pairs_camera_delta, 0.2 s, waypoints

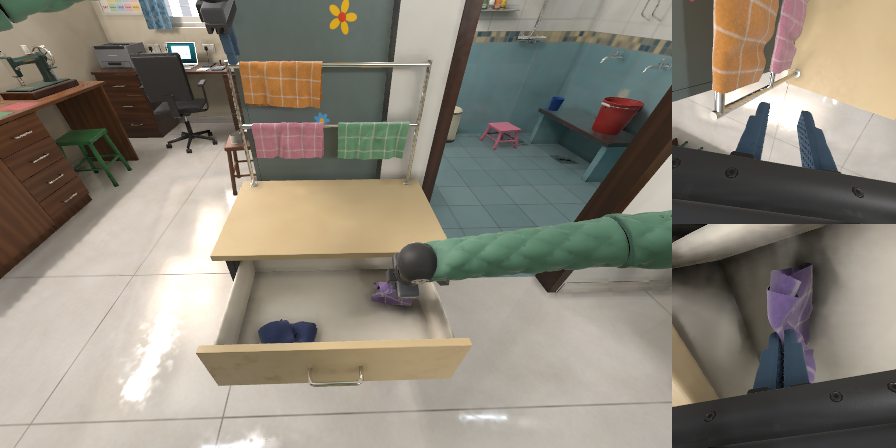R 174 172 780, -1 42 91, 2 91 -42, 3. L -260 -431 692, -1 49 87, 2 87 -49, 30. Base. Head 0 39. Camera 1361, 0 -77 -64

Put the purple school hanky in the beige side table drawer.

R: position x=+0 y=+38 z=-2 rotation rx=+0.0 ry=+0.0 rz=+0.1 grip=-3 | L: position x=+0 y=+0 z=+0 | base forward=+0 left=+0 turn_left=+0.0
